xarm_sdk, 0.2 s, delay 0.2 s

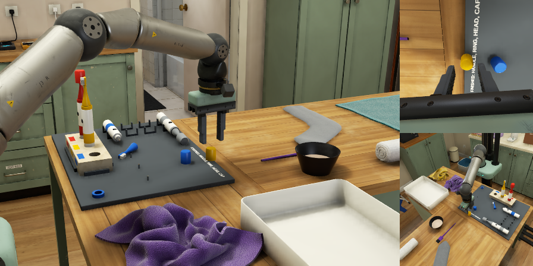R 636 342 73, 0 0 -100, -99 -11 0, 40. Base. Camera 142 -773 524, 36 87 -34, 92 -38 0
arm.set_servo_cartesian([636.0, 341.9, 73.1, 179.9, 0.1, -83.8])
arm.set_gripper_position(306)
base.move(0.0, 0.0, 0.0)

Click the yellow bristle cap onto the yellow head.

arm.set_servo_cartesian([635.8, 341.6, 63.7, 179.9, 0.2, -83.8])
base.move(0.0, 0.2, 0.0)
